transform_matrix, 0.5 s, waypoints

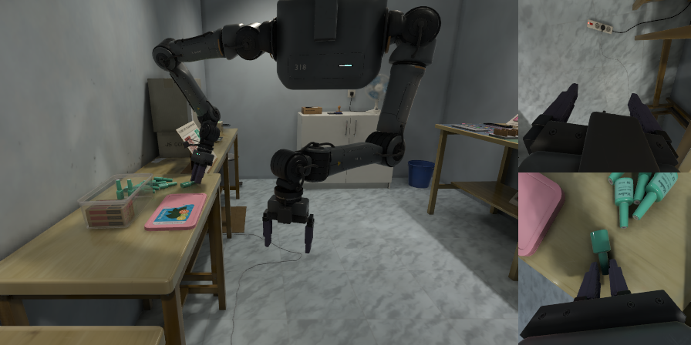R 8 -523 20, 36 -19 -92, -47 -88 0, 20. L 390 -38 14, 0 0 -100, 0 -100 0, 94. Base. Camera 1043 107 408, -91 -30 -29, -31 95 -1
right matrix: 0.809 -0.468 0.355 0.008 -0.428 -0.884 -0.188 -0.523 0.402 0.000 -0.916 0.020; gripper: 0.020
left matrix: 1.000 0.000 0.000 0.390 0.000 -1.000 0.000 -0.038 0.000 0.000 -1.000 0.014; gripper: 0.094
base: 0.000 0.000 0.000

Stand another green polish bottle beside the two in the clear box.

right matrix: 0.809 -0.468 0.355 0.008 -0.429 -0.884 -0.188 -0.523 0.402 0.000 -0.916 0.020; gripper: 0.013
